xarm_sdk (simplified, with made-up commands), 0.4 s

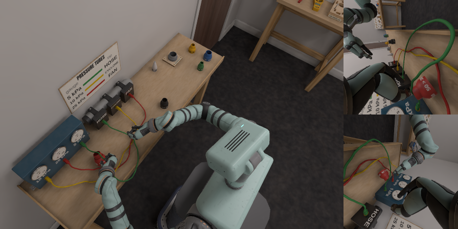R 515 1 187, 82 -2 -58, 3 100 0, 10, tips 13 23 104, 13 55 105, 6 36 62. L 543 165 105, 75 0 -66, 0 100 0, 10, tips 13 -23 104, 13 -56 105, 5 -36 62. Base. Camera 144 352 1214, 23 -45 -86, -81 -57 9
right.set_servo_cartesian([514.8, 0.7, 187.2, -179.9, 54.8, 178.5])
right.set_gripper_position(107)
right.move_thumb(12.9, 22.9, 104.1)
right.move_index(12.8, 55.4, 104.9)
right.move_middle(5.7, 35.9, 61.7)
left.set_servo_cartesian([543.4, 164.5, 105.2, -179.7, 48.4, -179.8])
left.set_gripper_position(110)
left.move_thumb(12.8, -23.0, 104.3)
left.move_index(13.1, -55.8, 105.2)
left.move_middle(5.1, -36.2, 62.4)
base.move(0.0, 0.0, 0.0)

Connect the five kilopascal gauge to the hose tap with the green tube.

right.set_servo_cartesian([514.8, 0.6, 187.0, -179.9, 54.8, 178.5])
right.set_gripper_position(105)
right.move_thumb(13.0, 23.0, 104.1)
right.move_index(12.7, 55.1, 104.9)
right.move_middle(5.6, 36.1, 61.2)
left.set_servo_cartesian([545.8, 161.5, 81.2, -179.7, 47.8, -180.0])
left.set_gripper_position(111)
left.move_thumb(13.0, -22.5, 104.5)
left.move_index(12.7, -56.6, 105.4)
left.move_middle(4.8, -36.4, 61.8)
